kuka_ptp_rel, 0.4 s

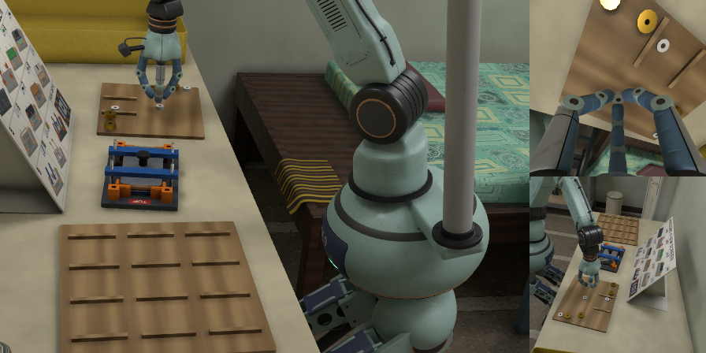R joints 44 23 97 10 52 46, 350 -349 65, 0 0 -100, -11 -99 0, 14, tips 0 -14 146, 14 8 146, -13 7 146. Torso joints 152. Base. Camera 607 1414 837, -25 -85 -47, -97 23 11

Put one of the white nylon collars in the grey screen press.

PTP_REL {A1 -10.01, A2 -6.44, A3 3.80, A4 -2.07, A5 1.07, A6 11.38}
GRIP(0.2)
